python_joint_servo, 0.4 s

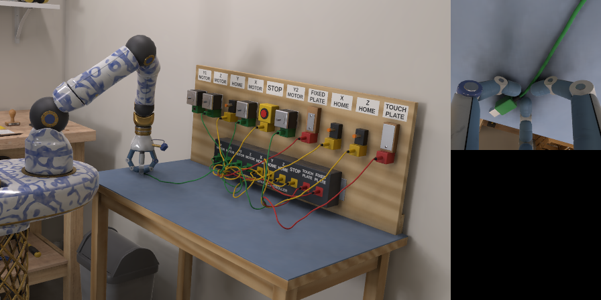R joints 24 49 50 113 -54 45 -117, 471 111 -2, 0 1 -100, -100 8 0, 16, tips 0 -16 132, 14 8 132, -14 8 132. Torso joints 578. Base. Camera -693 -1588 582, 66 71 -23, 74 -67 7
arm.servo_j([0.416, 0.856, 0.870, 1.969, -0.941, 0.787, -2.043])
arm.gripper.move(0.016)
arm.move_thumb(0.000, -0.016, 0.132)
arm.move_index(0.014, 0.008, 0.132)
arm.move_middle(-0.014, 0.008, 0.132)
torso.move(0.578)
base.move(0.000, 0.000, 0.000)

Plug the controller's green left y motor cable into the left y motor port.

arm.servo_j([0.411, 0.865, 0.863, 1.966, -0.947, 0.784, -2.042])
arm.gripper.move(0.007)
arm.move_thumb(0.000, -0.012, 0.133)
arm.move_index(0.010, 0.006, 0.133)
arm.move_middle(-0.009, 0.006, 0.133)
